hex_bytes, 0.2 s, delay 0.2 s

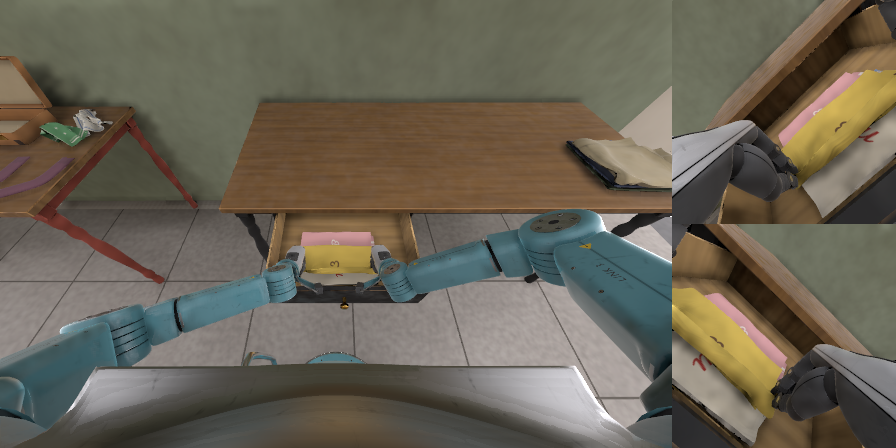R 126 673 304, 0 100 9, -1 -9 100, 0, tips 14 43 123, 22 50 125, 5 43 122. L -112 673 301, 0 100 8, 1 8 -100, 0, tips 14 -37 124, 21 -47 125, 5 -46 123. Base. Head 0 55. Camera 1399, 0 82 57, 100 0 0

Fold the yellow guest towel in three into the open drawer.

8017D788F81B802801FFC8008008008008008008008008007FB82988D7E97FE7FFFFF800800800800800800800800800800800800800800
